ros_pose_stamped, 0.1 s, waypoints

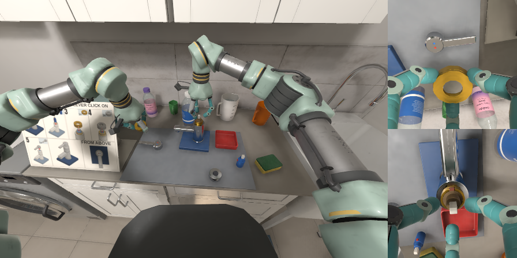R 580 -31 194, 3 1 -100, 73 -68 2, 36, tips 0 -26 147, 22 13 147, -22 13 147. L 519 215 180, 33 0 -94, -25 96 -9, 40, tips 0 28 145, 23 -14 146, -25 -14 146. Base. Head -1 42. Camera 111 1 530, 74 -1 -68, -2 -100 0
right_pose: {position: {x: 0.5795, y: -0.0310, z: 0.1943}, orientation: {x: 0.916, y: 0.401, z: 0.016, w: 0.002}}
right_gripper: {position: 0.0356}
right_thumb: {thumb_x: 0.0000, thumb_y: -0.0260, thumb_z: 0.1470}
right_index: {index_x: 0.0221, index_y: 0.0130, index_z: 0.1468}
right_middle: {middle_x: -0.0222, middle_y: 0.0130, middle_z: 0.1468}
left_pose: {position: {x: 0.5194, y: 0.2152, z: 0.1796}, orientation: {x: -0.133, y: 0.977, z: -0.025, w: 0.167}}
left_gripper: {position: 0.0398}
left_thumb: {thumb_x: 0.0000, thumb_y: 0.0282, thumb_z: 0.1455}
left_index: {index_x: 0.0235, index_y: -0.0136, index_z: 0.1456}
left_middle: {middle_x: -0.0248, middle_y: -0.0139, middle_z: 0.1457}
base: {forward: 0.0000, left: 0.0000, turn_left: 0.000}
head: {pan: -0.016, tilt: 0.736}

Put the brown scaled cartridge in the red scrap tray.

right_pose: {position: {x: 0.5814, y: -0.0308, z: 0.1688}, orientation: {x: 0.916, y: 0.401, z: -0.001, w: 0.001}}
right_gripper: {position: 0.0218}
right_thumb: {thumb_x: 0.0000, thumb_y: -0.0176, thumb_z: 0.1470}
right_index: {index_x: 0.0159, index_y: 0.0092, index_z: 0.1469}
right_middle: {middle_x: -0.0160, middle_y: 0.0093, middle_z: 0.1468}
left_pose: {position: {x: 0.5189, y: 0.2143, z: 0.1803}, orientation: {x: -0.135, y: 0.976, z: -0.027, w: 0.166}}
left_gripper: {position: 0.0252}
left_thumb: {thumb_x: 0.0000, thumb_y: -0.0021, thumb_z: 0.1299}
left_index: {index_x: -0.0105, index_y: 0.0084, index_z: 0.1216}
left_middle: {middle_x: 0.0111, middle_y: 0.0089, middle_z: 0.1206}
base: {forward: 0.0001, left: -0.0002, turn_left: 0.000}
head: {pan: -0.009, tilt: 0.735}
